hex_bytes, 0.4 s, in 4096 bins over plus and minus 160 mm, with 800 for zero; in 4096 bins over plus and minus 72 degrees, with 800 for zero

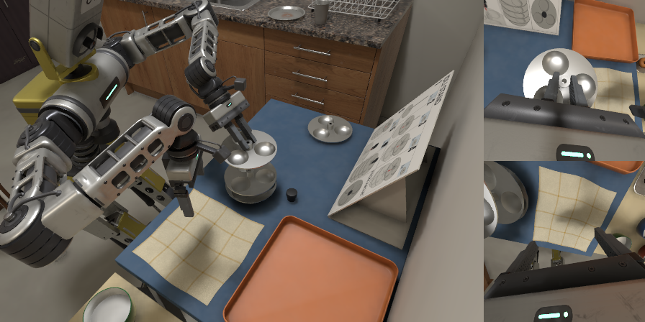R -145 544 466, 0 100 0, -10 0 -99, 110. L -22 545 622, 51 75 -41, -64 1 -77, 20. Base. Camera 1569, -5 70 71, 100 7 0

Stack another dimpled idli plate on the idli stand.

8008008008008008000007CC80183C800800800FFF800800800
